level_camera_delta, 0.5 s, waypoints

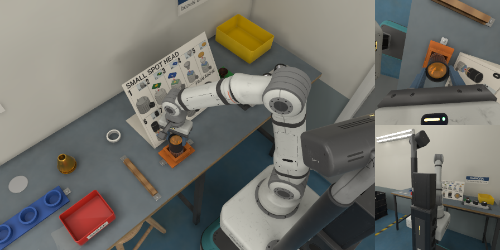R -35 1021 632, -1 100 0, -92 -1 40, 56. Base. Camera 1120, 1 83 56, 100 -1 0

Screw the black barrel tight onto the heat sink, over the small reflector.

R500500500500601500490 B500500500
